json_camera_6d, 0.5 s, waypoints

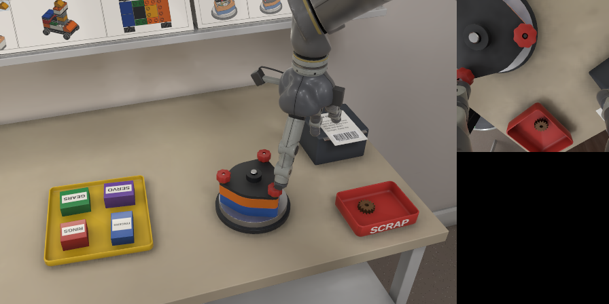R 135 -2 979, -1 80 60, 46 -53 71, 152, tips 0 -89 178, 30 123 158, 0 90 178, -30 125 157. Base. Camera 1514, 0 -79 -61
{"arm": {"position": [0.135, -0.002, 0.979], "rotation": [-0.889, -0.285, 0.360, 0.459, -0.534, 0.710], "gripper": 0.152, "thumb": [0.000, -0.089, 0.178], "index": [0.030, 0.123, 0.158], "middle": [0.000, 0.090, 0.178], "ring": [-0.030, 0.125, 0.157]}, "base": [0.000, 0.000, 0.000]}

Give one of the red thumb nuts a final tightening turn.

{"arm": {"position": [0.116, -0.017, 0.960], "rotation": [-0.971, -0.146, 0.189, 0.239, -0.594, 0.768], "gripper": 0.124, "thumb": [0.000, -0.076, 0.176], "index": [0.030, 0.124, 0.157], "middle": [0.000, 0.069, 0.178], "ring": [-0.030, 0.125, 0.157]}, "base": [0.001, 0.000, 0.000]}
